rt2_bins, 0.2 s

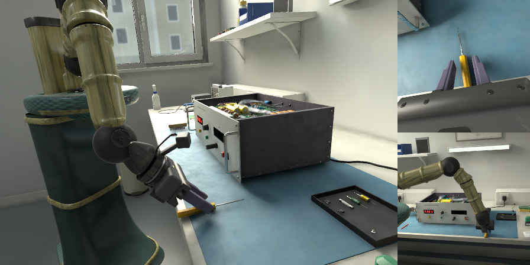R 623 -163 26, 49 50 -72, 71 -70 0, 33. Camera 855 -537 307, -51 82 -27, 86 51 -8

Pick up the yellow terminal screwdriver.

0 130 129 128 155 101 126 178
